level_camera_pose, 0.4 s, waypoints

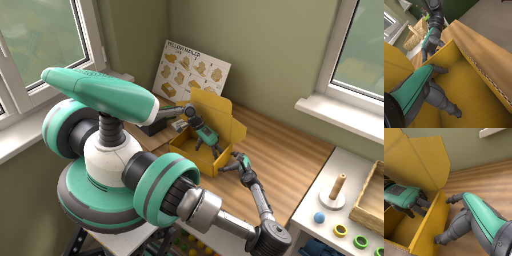R 147 1044 928, -66 54 52, 62 0 78, 96, tips 18 -10 123, 25 96 127, 6 106 126, -10 40 66, -22 39 60. L 61 1059 990, 1 100 -1, -81 2 58, 96, tips 15 12 123, 24 -106 124, 6 -115 123, -10 -40 66, -21 -39 60. Base. Camera 1886, -1 67 74, 100 1 0
R537761482434554552562500578096t500500500i500500500m500500500r500500500l500500500 L515765497501600499419502558096t500500500i500500500m500500500r500500500l500500500 B500500500

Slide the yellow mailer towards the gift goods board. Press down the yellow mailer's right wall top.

R542754472433569528535497593096t498498501i498509498m500500499r500500499l500500499 L505765501501600499419502558096t500499501m501507502r500500499l499500500
